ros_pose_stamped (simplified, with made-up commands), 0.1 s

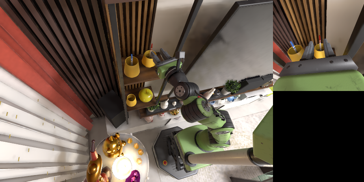R 406 326 1426, 98 12 -13, 13 -99 10, 34. Camera 24 532 1835, 47 -14 -87, -25 -97 3
pose: {position: {x: 0.4060, y: 0.3265, z: 1.4255}, orientation: {x: -0.745, y: -0.084, z: -0.661, w: 0.007}}
gripper: {position: 0.0342}

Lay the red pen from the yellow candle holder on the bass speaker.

pose: {position: {x: 0.4082, y: 0.3267, z: 1.4247}, orientation: {x: -0.742, y: -0.083, z: -0.665, w: 0.008}}
